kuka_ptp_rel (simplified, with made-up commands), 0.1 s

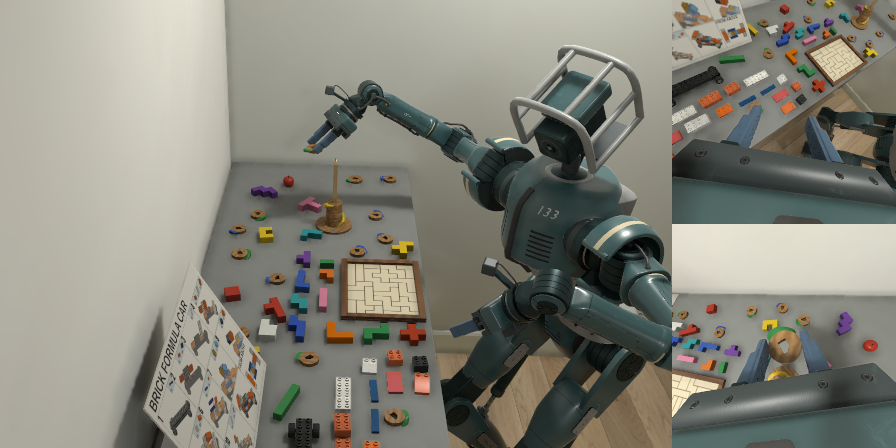R joints 128 114 -95 98 -92 74 -11, 358 -640 237, 74 -8 -67, -11 -99 -1, 43. L joints 85 77 -63 114 -58 72 -32, 419 235 258, 24 -66 -71, -94 -34 0, 62. Torso joints 299. Base. Camera 1148 1181 1135, -37 -78 -50, -91 41 3

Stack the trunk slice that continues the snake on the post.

R: PTP_REL {A1 0.03, A2 0.15, A3 1.37, A4 -1.91, A5 3.00, A6 2.99, A7 -5.12}
R: GRIP(33.7)
